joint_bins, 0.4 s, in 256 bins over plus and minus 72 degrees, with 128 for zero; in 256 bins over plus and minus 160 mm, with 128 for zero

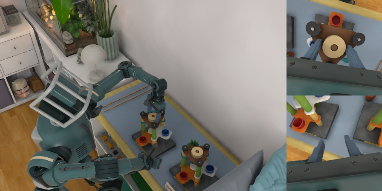R joints 118 3 -139 103 -101 -4 36, 436 105 126, 15 69 -71, 98 -22 0, 53. L joints 89 69 -75 109 -73 104 -89, 384 304 227, -14 -15 -98, -74 67 0, 65. Torso joints 322. Base. Camera 654 -850 1480, -20 71 -68, 97 24 -3

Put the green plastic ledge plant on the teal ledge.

128 128 128 128 128 128 128 124 133 122 131 118 131 133 139 152 128 128 128 128
